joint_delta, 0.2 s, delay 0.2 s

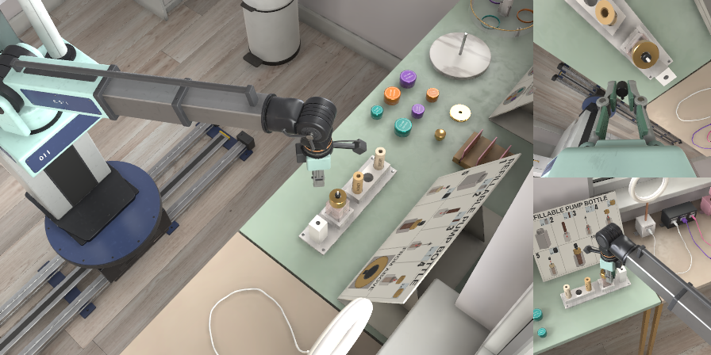R joints -21 99 179 173 0 -99 -22, 797 294 923, 0 0 -100, 68 -73 0, 18. Torso joints 534. Base. Camera 1248 -249 2127, -39 33 -86, 75 65 -9

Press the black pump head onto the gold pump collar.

R512509525525501491852490
